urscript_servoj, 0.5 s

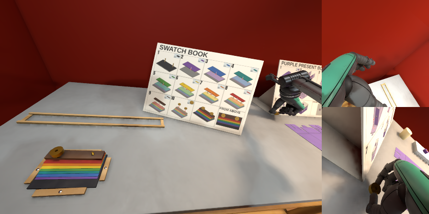R joints 129 75 -104 44 55 -84 72, 469 -797 23, -1 -1 -100, -23 -97 1, 9, tips 18 30 106, 18 63 108, 7 43 68, -9 40 60, -21 40 55. L joints 123 127 -8 129 125 -94 110, 238 328 386, 80 -49 -36, -48 -87 10, 96, tips 15 12 123, 21 -106 124, 4 -106 125, -13 -107 122, -28 -104 102. Torso joints 76. Base. Head -20 14. Camera 258 -32 306, 75 -33 -57, -32 -94 13
servoj([2.2557, 1.3125, -1.8074, 0.7758, 0.9639, -1.4611, 1.2627]) # right
rq_move(232) # right
set_thumb([0.018, 0.030, 0.106]) # right
set_index([0.018, 0.063, 0.108]) # right
set_middle([0.007, 0.043, 0.068]) # right
set_ring([-0.009, 0.040, 0.060]) # right
set_little([-0.021, 0.040, 0.055]) # right
servoj([2.1441, 2.2090, -0.1324, 2.2452, 2.1744, -1.6476, 1.9272]) # left
rq_move(0) # left
set_thumb([0.015, 0.012, 0.123]) # left
set_index([0.021, -0.106, 0.124]) # left
set_middle([0.004, -0.106, 0.125]) # left
set_ring([-0.013, -0.107, 0.122]) # left
set_little([-0.028, -0.104, 0.102]) # left
set_torso([0.076])
set_base([0.000, 0.000, 0.0000])
set_head([-0.3504, 0.2502])

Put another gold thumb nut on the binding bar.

servoj([2.2667, 1.3069, -1.7989, 0.7691, 0.9548, -1.4714, 1.2479]) # right
rq_move(255) # right
set_thumb([0.017, 0.034, 0.104]) # right
set_index([0.019, 0.056, 0.105]) # right
set_middle([0.007, 0.043, 0.064]) # right
set_ring([-0.010, 0.041, 0.058]) # right
set_little([-0.021, 0.041, 0.051]) # right
set_base([0.000, 0.000, 0.0003])
set_head([-0.3475, 0.2497])
